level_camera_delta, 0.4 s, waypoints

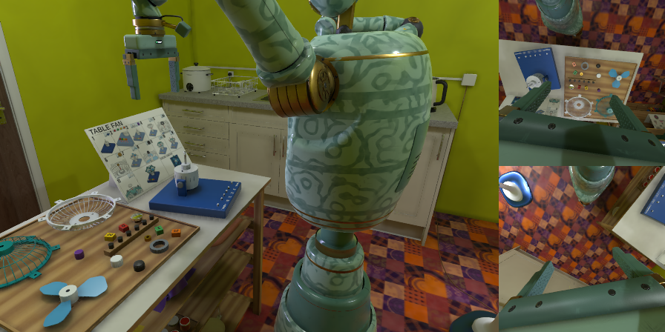R 287 172 1265, -1 100 0, -92 0 -39, 110. L -219 119 752, 0 100 0, -54 0 -84, 110. Base. Camera 573, 0 38 92, 100 0 0

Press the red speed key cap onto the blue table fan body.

R500500500 L500500500500500500500 B497497376
